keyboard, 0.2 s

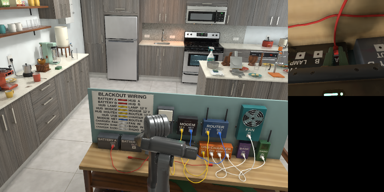R 61 934 1236, 6 87 50, -99 0 13, 12. Base. Camera 983, 1 40 92, 100 -2 0

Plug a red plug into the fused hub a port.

> a1 r1 s2 x12
